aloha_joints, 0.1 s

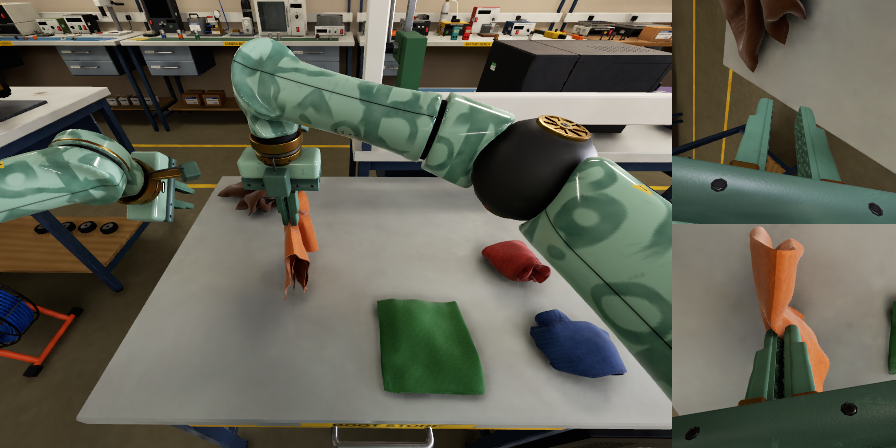R joints 109 -6 -83 64 133 -121 114, 529 79 974, 1 -1 -100, -4 -100 1, 3. L joints 103 63 -91 113 75 -74 -11, 617 307 949, 68 0 -73, -73 1 -68, 20. Torso joints 230. Base. Head 0 43. Camera 197 0 1269, 73 0 -68, 0 -100 0
[1.798, 1.104, -1.595, 1.970, 1.306, -1.298, -0.188, 0.18, 1.894, -0.109, -1.455, 1.116, 2.329, -2.117, 1.996, 0.03, 0.230, 0.000, 0.000, 0.000, 0.000, 0.752]

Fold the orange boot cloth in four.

[1.792, 1.095, -1.593, 1.956, 1.291, -1.286, -0.189, 0.18, 1.921, -0.110, -1.465, 1.176, 2.369, -2.111, 2.059, 0.00, 0.230, 0.000, 0.000, 0.000, 0.000, 0.753]
